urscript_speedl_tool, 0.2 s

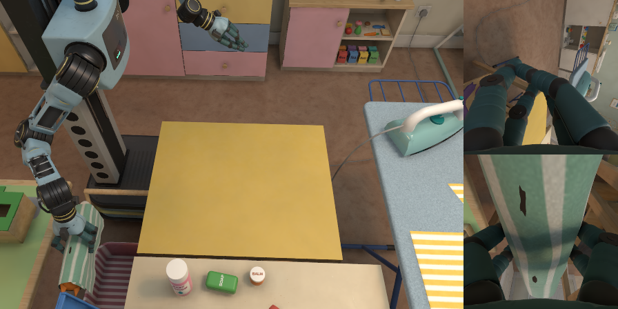R -458 1043 415, 1 97 -26, 100 1 8, 52, tips 19 -33 130, 19 36 131, -19 37 131, -19 -36 131. L 35 853 1124, 82 57 -4, 57 -82 -2, 0, tips 19 -21 124, 19 -31 140, -19 -10 140, -19 10 140. Base. Camera 1795, 0 81 58, 100 0 0

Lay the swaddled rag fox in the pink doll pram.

speedl(in_tool([0.143, 0.002, 0.259, 0.05, -0.01, 0.24]), a=5) # right
rq_move(170) # right
set_thumb([0.000, 0.000, 0.000]) # right
set_index([0.000, 0.000, 0.000]) # right
set_middle([0.000, 0.000, 0.000]) # right
set_ring([0.000, 0.000, 0.000]) # right
speedl(in_tool([0.000, 0.000, 0.000, 0.00, 0.00, 0.00]), a=5) # left
rq_move(255) # left
set_thumb([0.000, 0.000, 0.000]) # left
set_index([0.000, 0.000, 0.000]) # left
set_middle([0.000, 0.000, 0.000]) # left
set_ring([0.000, 0.000, 0.000]) # left
set_base([0.000, 0.000, 0.00])
